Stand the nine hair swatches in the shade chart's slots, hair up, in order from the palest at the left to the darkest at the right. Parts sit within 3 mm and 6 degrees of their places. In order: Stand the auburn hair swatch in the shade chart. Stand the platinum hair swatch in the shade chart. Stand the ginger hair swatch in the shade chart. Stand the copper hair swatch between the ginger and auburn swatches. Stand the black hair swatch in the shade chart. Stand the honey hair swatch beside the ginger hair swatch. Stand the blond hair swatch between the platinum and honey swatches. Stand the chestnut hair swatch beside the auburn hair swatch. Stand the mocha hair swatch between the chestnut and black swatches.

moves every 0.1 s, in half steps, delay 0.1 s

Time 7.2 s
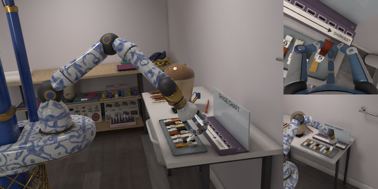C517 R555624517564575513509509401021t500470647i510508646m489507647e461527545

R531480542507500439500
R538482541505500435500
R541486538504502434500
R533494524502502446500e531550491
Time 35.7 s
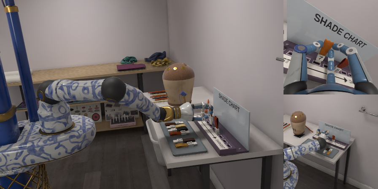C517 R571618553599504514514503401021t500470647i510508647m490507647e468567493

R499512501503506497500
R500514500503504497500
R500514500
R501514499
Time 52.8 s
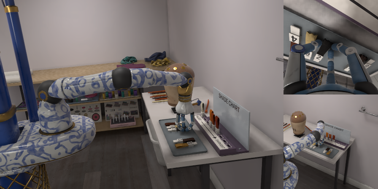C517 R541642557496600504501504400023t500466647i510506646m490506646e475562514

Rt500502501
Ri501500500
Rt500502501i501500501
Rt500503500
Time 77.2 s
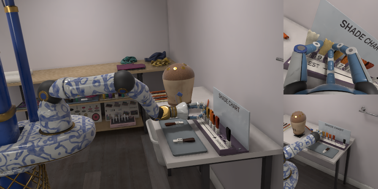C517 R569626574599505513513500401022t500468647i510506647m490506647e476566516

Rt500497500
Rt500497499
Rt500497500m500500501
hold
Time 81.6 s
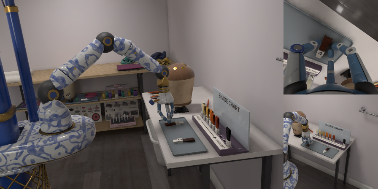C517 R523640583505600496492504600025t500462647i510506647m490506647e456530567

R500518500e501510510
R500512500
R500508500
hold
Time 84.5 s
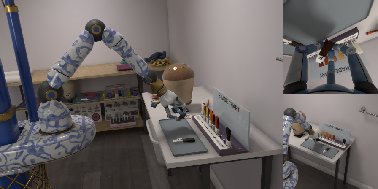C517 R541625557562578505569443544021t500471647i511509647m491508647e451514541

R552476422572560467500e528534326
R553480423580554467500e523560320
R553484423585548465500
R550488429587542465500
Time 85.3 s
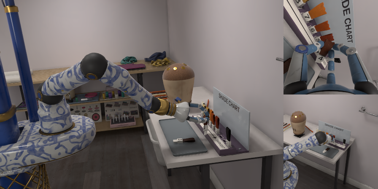C517 R563618528595529513526452416021t500471647i511509647m491508647e453555476

R548506460590510474500
R542508471565506480500e473658476
R532506484532502487500
R518504496
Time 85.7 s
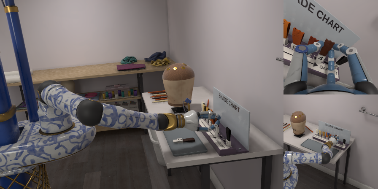C517 R573618521599506514514501401021t500471647i511508647m491508647e449586469

R506502500503498497500
hold
hold
R503506503501504496500
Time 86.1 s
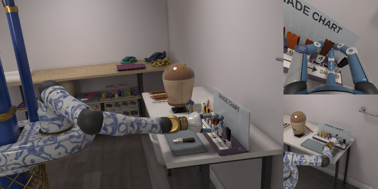C517 R574618521599504515515503401021t500471647i511508647m491508647e449588469

R504510507503508491500
R503510508
R500506503
R499508499
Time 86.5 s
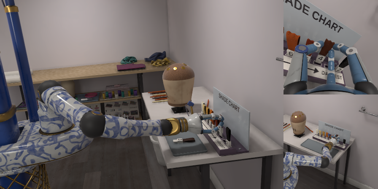C517 R575620522599500511511504401021t500471647i511508647m491508647e450592471

R500512500
R500516500
R500518500
R500518500
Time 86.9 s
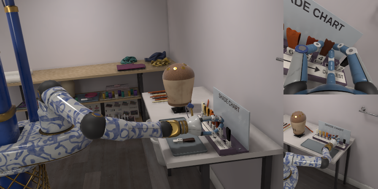C517 R575623522599500511511504401021t500471647i511508647m491508647e449594472

R499516499
R499510499
hold
hold
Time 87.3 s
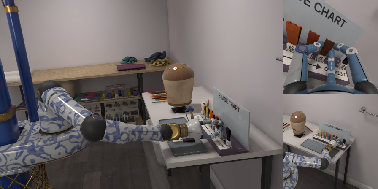C517 R575625521599500511511504401021t500471647i511508648m491508647e449596472

Rt500498499i499496498m498497500
Ri498495498
Rt500498499i498495498
Rt500497499m498497500
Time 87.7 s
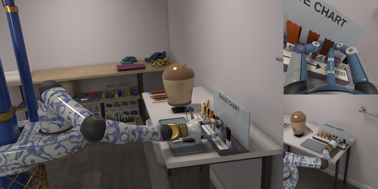C517 R575626521599500511511504401022t500467647i510505646m490506647e449596472

Rt500497499m499498500
Rt500496500i500499500m500499500
Rt500495501i501502501m501501500
Ri501504501m502502500
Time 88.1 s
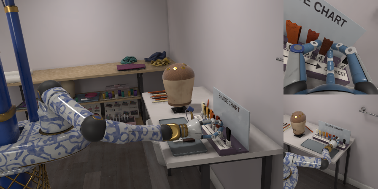C517 R575626521599500511511504401025t500462647i510505646m489505647e449596472

Ri501503501m502502500
Rt500497500i500501500m500501500
Ri500499500m499500500
Rt500496500m499499500
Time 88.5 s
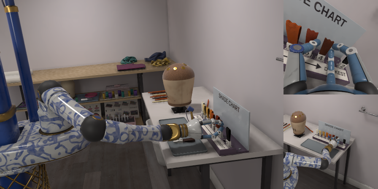C517 R575626521599500511511504401027t500461647i510506647m490506647e449596472

Rt500496500
R497500497t500495501
R490500496
R477498495499500504500t500497501
R465498496500500511500t500501500
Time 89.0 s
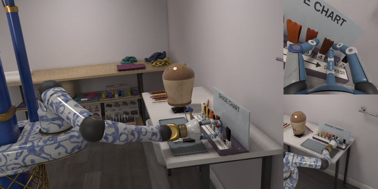C517 R571626520599502511511504401029t500456648i510506647m490506647e448595471

R453496499499500533500t500504500
R448494502498498554500t500505499
R449498503498498565500
R453502505498500568500t500502499
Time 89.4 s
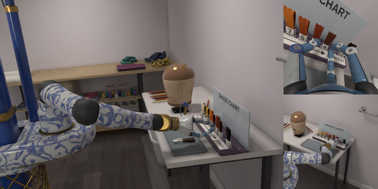C517 R560627521591540512510507401026t500461647i510506647m490506647e447567467

R456504507498502571500
R459506510498502571500t500501500
R473496507499502552500
R484494507499504535500
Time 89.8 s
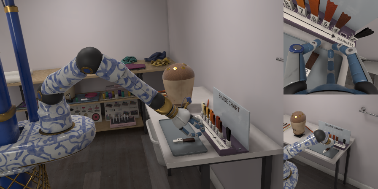C517 R552630522569572511507509401025t500462647i510506647m490506647e453530492

R489500506499502527500
R493494507500502523500
R493490507499502521500
R492494509497502528500
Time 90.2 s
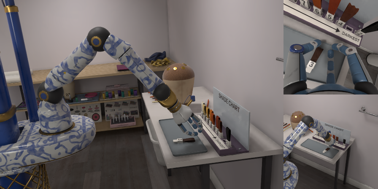C517 R549630523555583511504510401025t500462647i510506647m490506647e457520525

R486508509496502547500
R483516511495504562500
R483520509491504567500
R487522504489504562500
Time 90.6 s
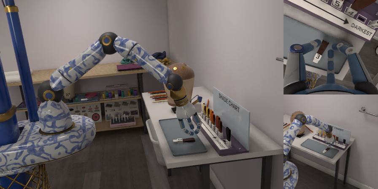C517 R545633524513599507497508400025t500462647i510506647m490506647e466533544

R492526503492504545500
R493524501495502525500
R496514501497500511500
hold
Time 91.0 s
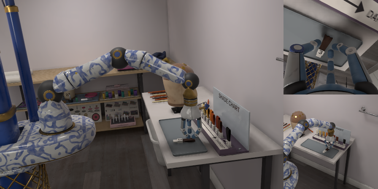C517 R543637525496600504495504400025t500462647i510506647m490506647e472546543

hold
hold
R503510500
R507518501501500499500
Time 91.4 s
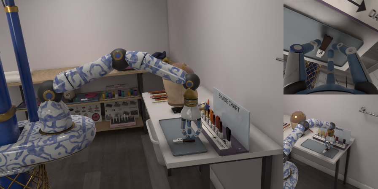C517 R543638525496600504495504400025t500462647i510506647m490506647e472547543

R504520501
R501518501
R501512501
R500508500
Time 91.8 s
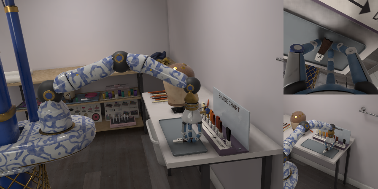C517 R544642525496600504495504400025t500462647i510506647m490506647e473550543

hold
R500502500
hold
hold
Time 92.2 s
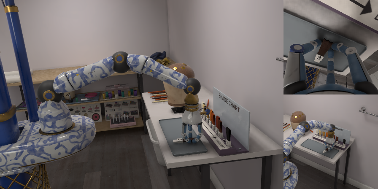C517 R544643525496600504495504400025t500462647i510506647m490506647e473550543

Rt500503500
Rt500502501
Rt500502501
Rt500503500
Rt500504500
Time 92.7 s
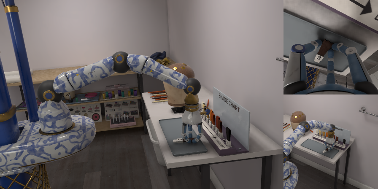C517 R544643525496600504495504400023t500465648i510506647m490506647e473550543

Rt500504500
Rt500504500
Rt500505499i500499500
Rt500506498i500498499
Rt500506498i500497499m500499500
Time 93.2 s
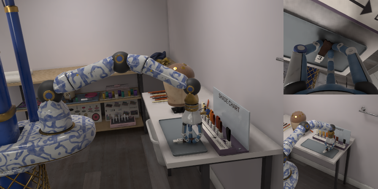C517 R544643525496600504495504400022t500469647i510507647m490507647e473550543

Rt500506498i499496499m500498500
Rm500497500
R500496500
R500482500500500497500
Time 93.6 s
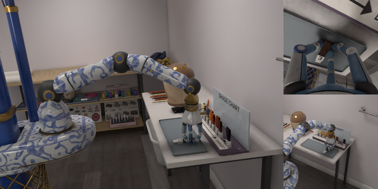C517 R544643525496600504495504400021t500469647i510507647m490507647e473550543

R501464496501500490500
R507446490505498469500
R511438486508496449500
R515442482509496439500
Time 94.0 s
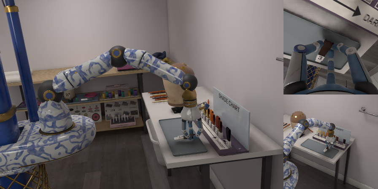C517 R546634524513599507497508400021t500469647i510507647m490507647e466533543

R522454477508496438500
R521468479504498448500e461444434
R518478481503498460500e474468432
R518484484503498469500e480482415
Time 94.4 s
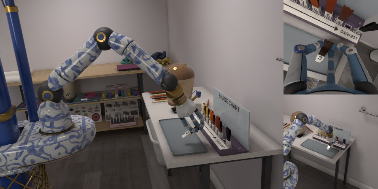C517 R552624519554583512504511401021t500469647i510507647m490507647e457520530

R518486484503498469500e479494384
R517484489503498472500e478504386
R513488490503498477500e487510425
R513494493503498480500e498508476
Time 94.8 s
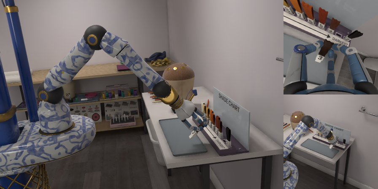C517 R555622517568572513507512401021t500469647i510507647m490507647e453520510

R515494490501498482500e509504514
R514494491501500482500e513504527
R514492491501500482500e513506527
R514492491500500480500e514508520
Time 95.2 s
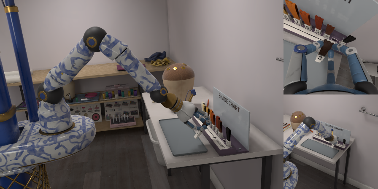C517 R558620515577562514509512401021t500469647i510507647m490507647e455521513

R516494493501498479500e516512513
R525494489503498463500e530534510
R541494484502498443500e545564503
R551498480501502434500e555590490
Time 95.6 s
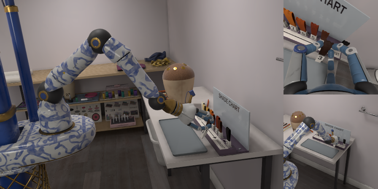C517 R565618512591537516514509401021t500469647i510507647m490507647e461528515

R552504484501502434500
R544506493501502453500
R533504498500502477500
R518500501
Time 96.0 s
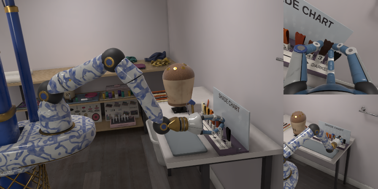C517 R575618510599505514514504401021t500469647i510507647m490507647e470546512

R507500501501500496500
hold
hold
R499508499499506501500
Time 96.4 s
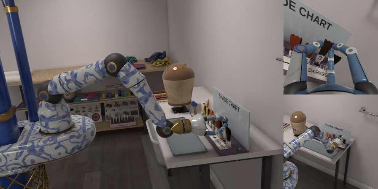C517 R576618510599503514514505401021t500469647i510507647m490507647e470547512

R497516497499510501500
R499514499499506501500
R499508499
R499508499
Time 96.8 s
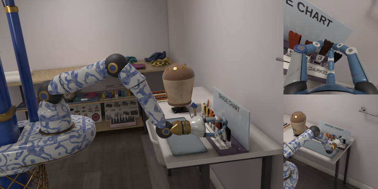C517 R576620509599505510510504401021t500469647i510507647m490507647e471548513

R500512500
R500516500
R500518500
R501516499
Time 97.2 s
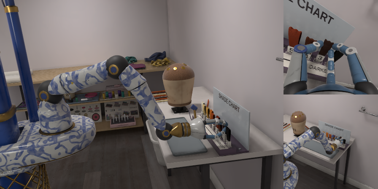C517 R576624509599505510510504401021t500469647i510507647m490507647e472551513

R500516497
R499510499
hold
R500502500
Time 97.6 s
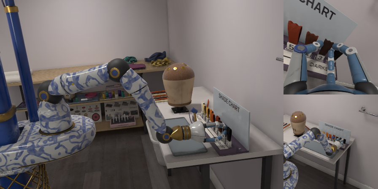C517 R576626509599505510510504401021t500469647i511507647m490506647e472553513

hold
Rt500496500i499499499m499499499
Ri499498499m498499500
R500502500i498498499m497499500
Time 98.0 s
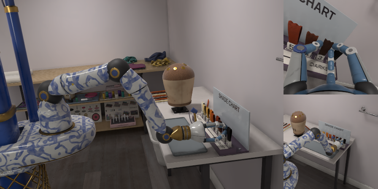C517 R576626509599505510510504401023t500465647i510506646m489506647e472553513

Rt500497499i499499499m499500500
Rt500498500i499500500
Ri501501500m501500500
hold
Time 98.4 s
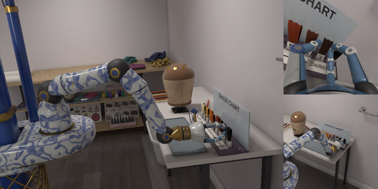C517 R576626509599505510510504401024t500463647i509505646m489506647e472553513

Rm501500500
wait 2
R497500497t500499499
R489498494
R465496493
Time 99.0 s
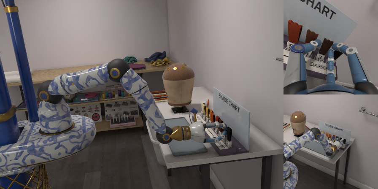C517 R575626509599505510510504401025t500462646i510506646m490506647e472552512

R446494492
R460494495
hold
hold
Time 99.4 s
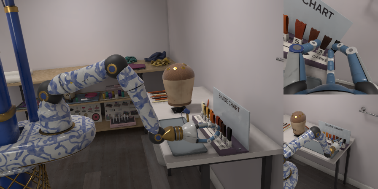C517 R567625508599505510510504401025t500462646i510506646m490506647e471548511

hold
R477484497500500511500t500509501i507504501m493505501
R453464496497500523500t500505500i518510500m482511500
R438444495496500530500t500497500i522512500m478513500
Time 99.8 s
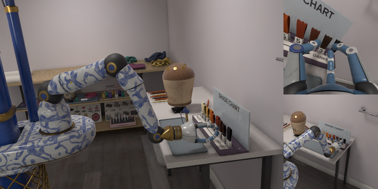C517 R564623507599510510510504401028t500467647i514508647m486508647e467539512

R433434493497500534500t500489500i520512500m480512500
R438434492497500531500
R448440493497500525500
R465458496499500518500
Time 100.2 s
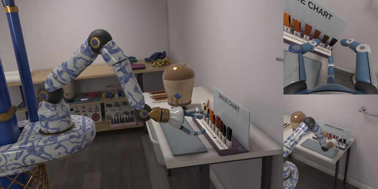C517 R550610506594532509509504400067t500458647i535521647m465521647e452517516

R480474497499500510500
R491488497499500504500
R497498500500500503500
hold
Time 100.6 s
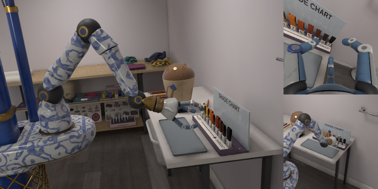C517 R546606506592538509508504400069t500457647i537521647m464522647e448512517

hold
hold
hold
hold
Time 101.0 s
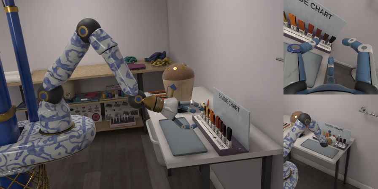C517 R546606506592539509508504400069t500457647i537521647m463522647e448512517

hold
hold
hold
hold
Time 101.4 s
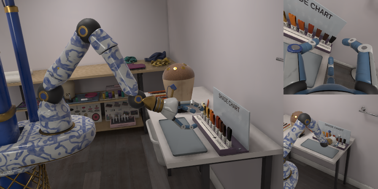C517 R546606506592539509508504400069t500457647i537521647m463522647e448512517

done
